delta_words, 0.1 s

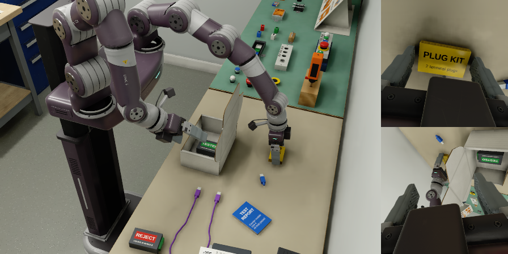R -3 792 843, 68 70 23, -70 51 49, 94. L 324 1037 1025, 16 99 -5, -31 1 -95, 94. Base. Camera 1059, 0 66 75, 100 0 0

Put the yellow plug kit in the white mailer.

R right 20 down 7 near 15 tipnear 9 ccw 2 tipleft 3 L down 4 tipaway 0 close 17 B500500500
